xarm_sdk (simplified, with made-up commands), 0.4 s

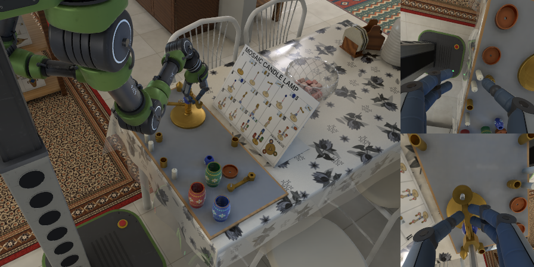R 516 95 923, -6 -3 -100, -99 15 6, 6, tips 0 -13 145, 12 9 146, -12 11 146. L 263 139 919, -1 0 -100, 99 11 -1, 49, tips 0 33 145, 12 -32 147, -12 -33 147. Base. Camera -96 -844 1892, 39 57 -72, 84 -54 3
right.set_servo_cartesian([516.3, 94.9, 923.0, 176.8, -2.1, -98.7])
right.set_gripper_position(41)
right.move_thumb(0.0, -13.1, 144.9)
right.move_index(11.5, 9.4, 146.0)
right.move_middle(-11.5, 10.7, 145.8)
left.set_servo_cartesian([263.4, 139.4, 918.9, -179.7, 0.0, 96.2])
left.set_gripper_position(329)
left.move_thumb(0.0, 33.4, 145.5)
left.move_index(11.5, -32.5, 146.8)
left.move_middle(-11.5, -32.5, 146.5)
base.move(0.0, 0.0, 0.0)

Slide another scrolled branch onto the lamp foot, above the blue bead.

right.set_servo_cartesian([516.9, 94.5, 909.0, 176.9, -2.1, -98.8])
right.set_gripper_position(0)
right.move_thumb(0.0, 4.3, 136.9)
right.move_index(11.5, -9.1, 136.3)
right.move_middle(-11.5, -5.3, 138.7)
left.set_servo_cartesian([263.4, 139.3, 918.9, -179.7, -0.1, 96.2])
left.set_gripper_position(332)
left.move_thumb(0.0, 33.8, 145.4)
left.move_index(11.5, -32.6, 146.7)
left.move_middle(-11.5, -33.2, 146.4)
